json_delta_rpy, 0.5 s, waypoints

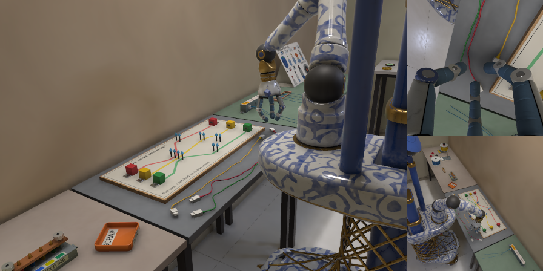R 325 -239 100, -13 3 -99, 98 -15 -13, 31, tips 0 -23 147, 20 12 146, -20 12 146. Base. Camera -210 951 547, 55 -75 -37, -82 -57 -6

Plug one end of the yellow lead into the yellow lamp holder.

{"arm": {"position": {"x": 57.0, "y": 3.5, "z": -15.0}, "rotation": {"roll": -1.9, "pitch": -6.8, "yaw": 12.7}, "thumb": {"thumb_x": 0.0, "thumb_y": -0.3, "thumb_z": -0.7}, "index": {"index_x": 0.3, "index_y": 0.1, "index_z": 0.1}, "middle": {"middle_x": -0.3, "middle_y": 0.1, "middle_z": 0.1}}, "base": {"forward": 0.1, "left": 0.0, "turn_left": 0.0}}
